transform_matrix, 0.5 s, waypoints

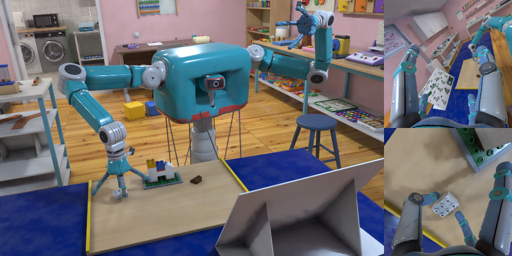R 317 -534 41, 0 1 -100, 99 -16 -1, 45, tips 0 -29 123, 96 0 108, 0 29 123, -96 0 108. L 390 187 518, 19 -98 -7, -96 -20 21, 126, tips 0 73 123, 73 0 123, 0 -73 123, -73 0 123. Base. Camera 1319 -800 658, -81 45 -37, 51 86 -6
right matrix: 0.158 0.987 -0.003 0.317 0.987 -0.158 0.014 -0.534 0.013 -0.005 -1.000 0.041; gripper: 0.045; thumb: 0.000 -0.029 0.123; index: 0.096 0.000 0.108; middle: 0.000 0.029 0.123; ring: -0.096 0.000 0.108
left matrix: 0.217 -0.957 0.194 0.390 -0.027 -0.205 -0.978 0.187 0.976 0.207 -0.071 0.518; gripper: 0.126; thumb: 0.000 0.073 0.123; index: 0.073 0.000 0.123; middle: 0.000 -0.073 0.123; ring: -0.073 0.000 0.123
base: 0.000 0.000 0.000

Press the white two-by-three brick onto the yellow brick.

right matrix: 0.158 0.987 -0.002 0.317 0.987 -0.158 0.013 -0.535 0.012 -0.004 -1.000 0.032; gripper: 0.012; thumb: 0.000 -0.015 0.123; index: 0.096 0.000 0.109; middle: 0.000 0.017 0.123; ring: -0.095 0.000 0.109
left matrix: 0.215 -0.957 0.195 0.390 -0.027 -0.206 -0.978 0.187 0.976 0.205 -0.070 0.517
base: 0.000 0.000 -0.001
